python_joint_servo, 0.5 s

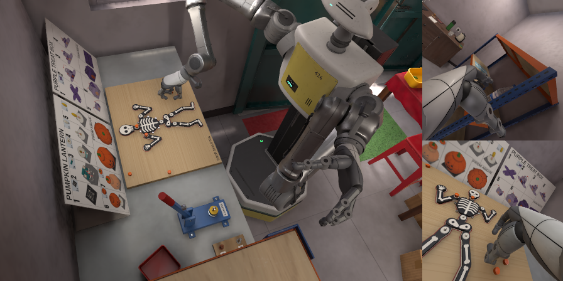R joints 85 80 -125 137 19 -68 130, 528 -338 71, 6 1 -100, 90 -44 5, 12, tips 16 31 122, 18 71 124, 6 47 80, -11 44 71. L joints 64 18 12 136 -24 -115 91, 554 377 575, 99 -14 -2, -14 -99 7, 104, tips 9 10 133, 25 -112 135, 7 -113 135, -11 -113 131. Torso joints 691. Base. Camera 899 433 1108, -34 -40 -85, -85 51 11
right.servo_j([1.487, 1.402, -2.174, 2.396, 0.324, -1.179, 2.265])
right.gripper.move(0.012)
right.move_thumb(0.016, 0.031, 0.122)
right.move_index(0.018, 0.071, 0.124)
right.move_middle(0.006, 0.047, 0.080)
right.move_ring(-0.011, 0.044, 0.071)
left.servo_j([1.109, 0.319, 0.205, 2.369, -0.426, -2.012, 1.585])
left.gripper.move(0.104)
left.move_thumb(0.009, 0.010, 0.133)
left.move_index(0.025, -0.112, 0.135)
left.move_middle(0.007, -0.113, 0.135)
left.move_ring(-0.011, -0.113, 0.131)
torso.move(0.691)
base.move(0.000, 0.000, 0.000)

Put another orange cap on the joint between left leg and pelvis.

right.servo_j([1.344, 1.523, -2.187, 2.466, 0.159, -1.199, 2.248])
left.servo_j([1.105, 0.317, 0.204, 2.367, -0.428, -2.008, 1.587])
